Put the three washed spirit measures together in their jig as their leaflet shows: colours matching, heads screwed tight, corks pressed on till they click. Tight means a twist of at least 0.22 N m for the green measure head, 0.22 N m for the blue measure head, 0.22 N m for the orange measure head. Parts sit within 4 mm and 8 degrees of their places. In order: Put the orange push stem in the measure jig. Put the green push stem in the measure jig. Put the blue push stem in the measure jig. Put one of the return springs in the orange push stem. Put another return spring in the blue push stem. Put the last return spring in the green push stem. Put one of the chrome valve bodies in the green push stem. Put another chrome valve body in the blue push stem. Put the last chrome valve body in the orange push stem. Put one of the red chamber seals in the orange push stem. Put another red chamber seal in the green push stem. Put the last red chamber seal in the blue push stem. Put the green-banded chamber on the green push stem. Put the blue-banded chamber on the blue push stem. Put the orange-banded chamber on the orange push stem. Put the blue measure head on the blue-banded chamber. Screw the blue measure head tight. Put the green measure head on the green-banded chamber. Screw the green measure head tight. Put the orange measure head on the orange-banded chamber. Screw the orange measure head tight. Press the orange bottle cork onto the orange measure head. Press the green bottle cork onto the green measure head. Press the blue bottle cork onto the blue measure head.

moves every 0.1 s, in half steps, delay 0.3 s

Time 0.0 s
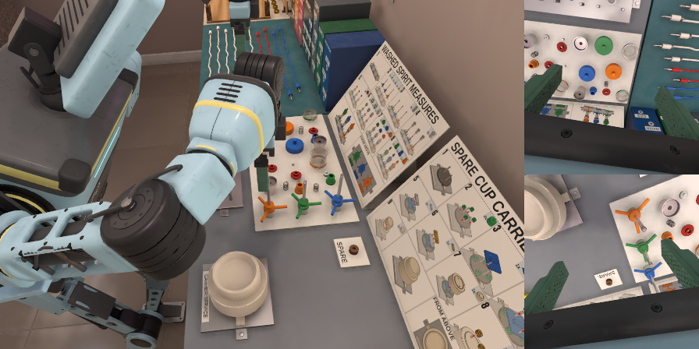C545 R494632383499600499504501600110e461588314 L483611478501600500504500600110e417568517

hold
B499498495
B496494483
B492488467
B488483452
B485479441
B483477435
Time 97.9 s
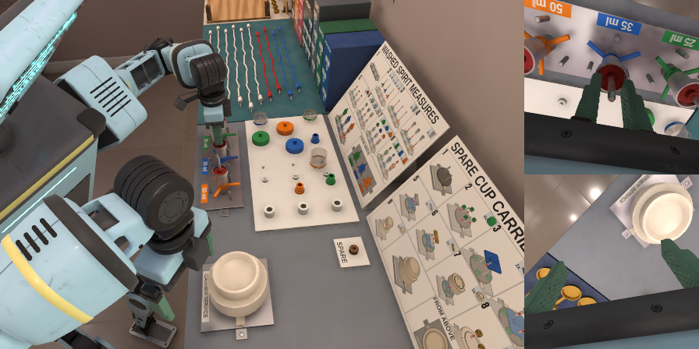C545 R462632319499600500542501591110e406588268 L462661446500600500492500600024e419628506

L556500542
L570520550500500500523
L578532557e502488501
L581534559501500498535e511484496
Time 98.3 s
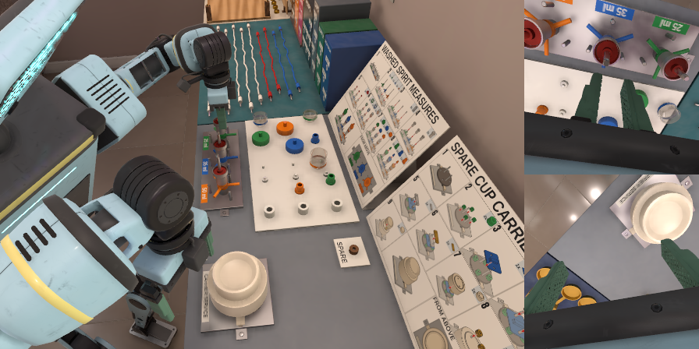C545 R462632319499600500542501591110e406588268 L468651449500600500492500600024e423626505

L581534559
L581534559501500498538
L582534561
L584534559
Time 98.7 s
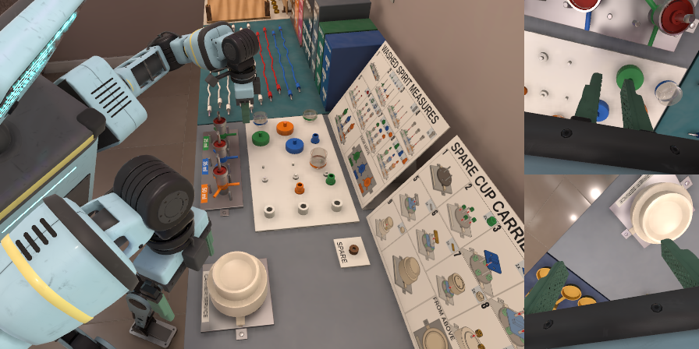C545 R462632319499600500542501591110e406588268 L486657463500600500492500600032e425624504

L582534558
L582534561
L584534562
L582534561
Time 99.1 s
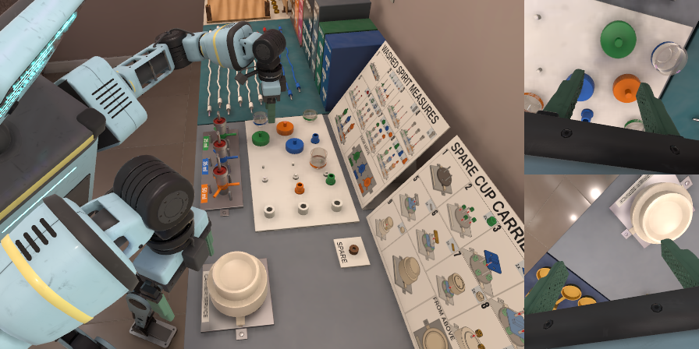C545 R462632319499600500542501591110e406588268 L502663474499600500492500600062e431621502

L575532554
L568530549
L559524541
L547520534
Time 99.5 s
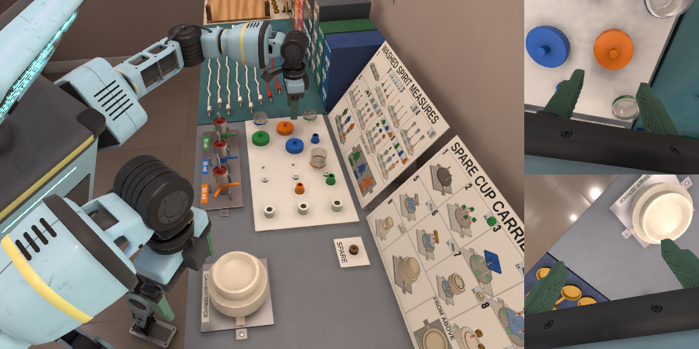C545 R462632319499600500542501591110e406588268 L519671488499600499492500600062e443615495

L530514523
L515506510
hold
hold
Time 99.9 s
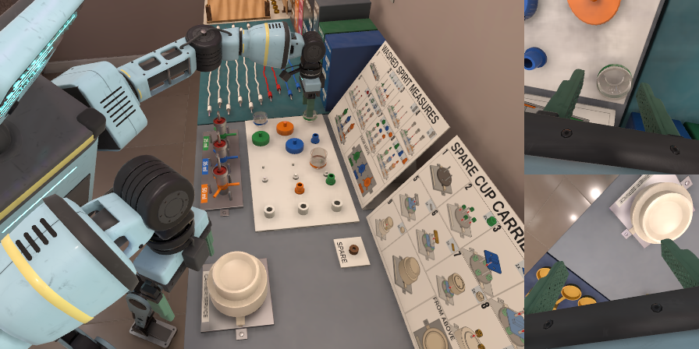C545 R463632319499600500542501591110e406588268 L532676497500600500492500600062e456613483

hold
L500514500
L498528499
L498530499
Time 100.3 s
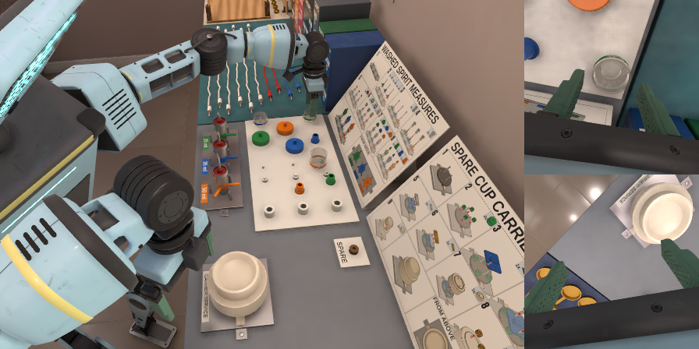C545 R462632319499600500542501591110e406588268 L534676498500600500492500600062e459614480

L500526500
L500518500
L500512500
L500508500
